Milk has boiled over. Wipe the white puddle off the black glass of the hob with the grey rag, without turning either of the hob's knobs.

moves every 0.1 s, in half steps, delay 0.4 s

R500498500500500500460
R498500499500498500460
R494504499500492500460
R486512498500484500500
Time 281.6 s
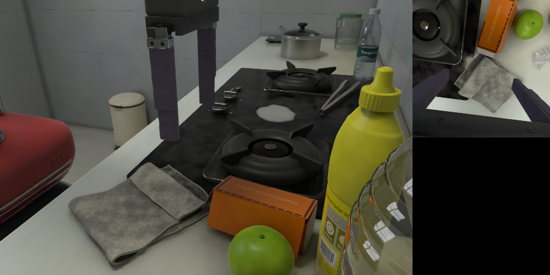C526 R492554362500600500466500406128

R480520496500474500500
R475528493500466500500
R472532494500462500500
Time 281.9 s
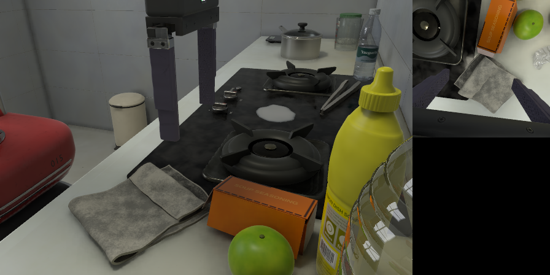C526 R492554362500600500466500406128

R469534495500460500500
R470534494500458500460
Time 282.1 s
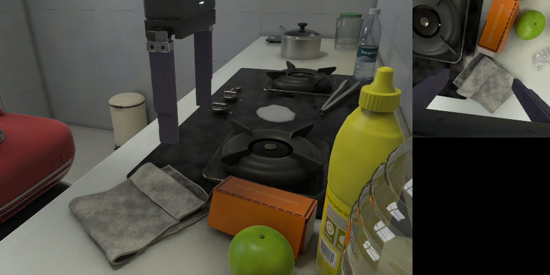C526 R491556361500600500473500404128

R468534493498460499463
R470534494498460499500
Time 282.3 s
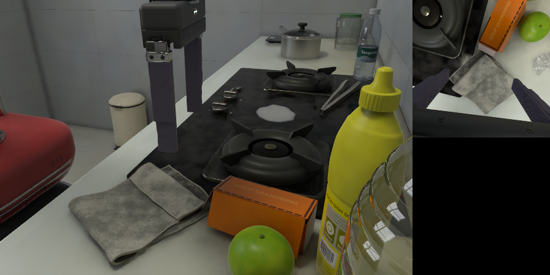C526 R489558361500600501483500402128

R469534495500460500500
R470534494500458500500
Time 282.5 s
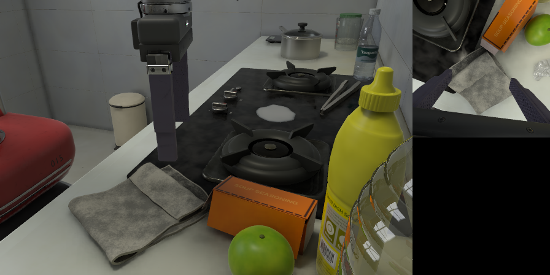C526 R485563360500600501500501400108

R468534493500460500500
R470534494498460499500
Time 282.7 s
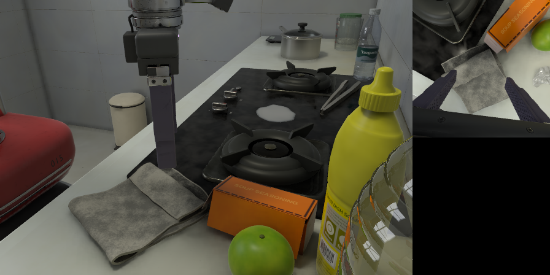C526 R482567360500600500515500401090

R472532494500462500500
R472530494500462500500
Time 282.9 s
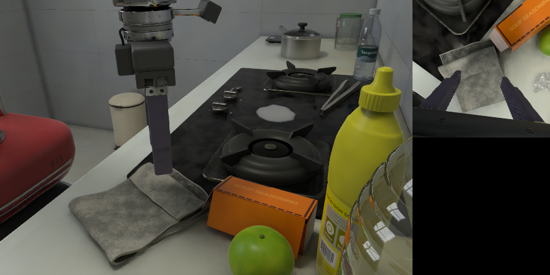C526 R480569359500600500525500403077

R476524494500470500500
R485516495498480499500
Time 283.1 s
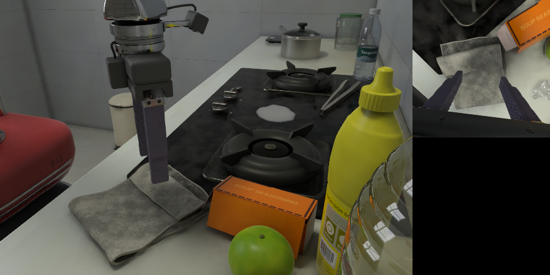C526 R476573359500600500539500408076

R492508499500490500500
hold
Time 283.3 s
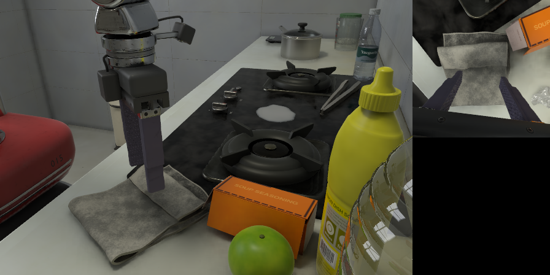C526 R473577358500600500552500414076

hold
hold
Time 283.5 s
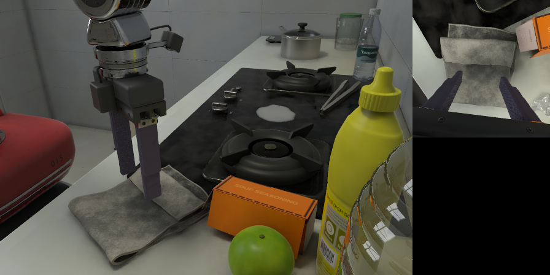C526 R471580357500600500561500421076

hold
hold
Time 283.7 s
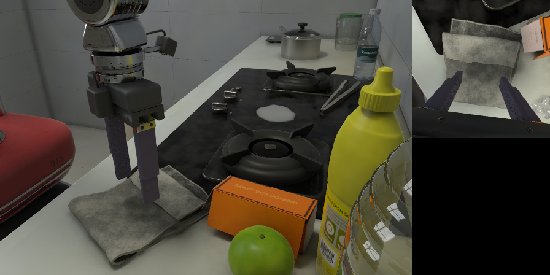C526 R470581357500600500565500424076

R500494500
hold
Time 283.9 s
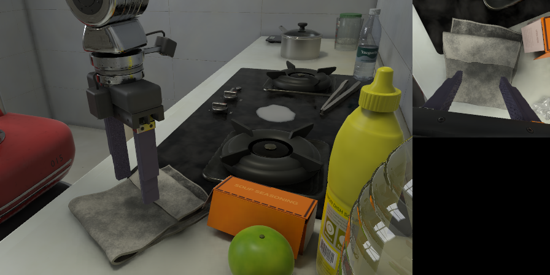C526 R470581357500600500565500424076

hold
hold
